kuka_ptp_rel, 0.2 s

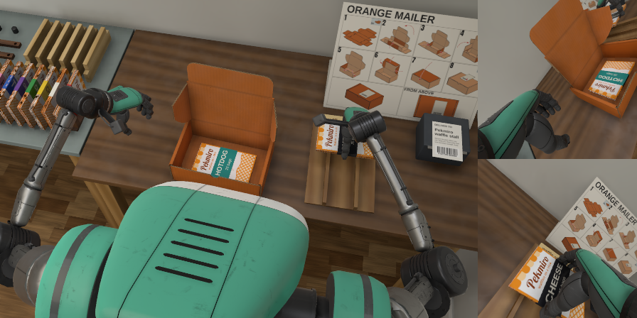R joints 52 37 -41 90 34 -73 33, 622 -207 850, -1 0 -100, 100 1 -1, 93, tips 15 -8 124, 21 101 125, 4 101 126, -13 100 121, -27 97 106. L joints 24 52 -3 106 66 -73 -13, 528 321 907, 6 -2 -100, -87 49 -6, 49, tips 15 -15 125, 21 -79 125, 4 -79 125, -13 -79 122, -27 -81 109. Torso joints 231. Base. Camera -117 -74 1890, 51 11 -85, 20 -98 -1

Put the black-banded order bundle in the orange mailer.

R: PTP_REL {A1 -1.23, A2 1.17, A3 0.29, A4 3.26, A5 -0.21, A6 -1.17, A7 1.42}
R: GRIP(78.3)
L: PTP_REL {A1 -0.13, A2 0.04, A3 0.12, A4 0.09, A5 0.04, A6 0.02, A7 0.01}
L: GRIP(49.3)
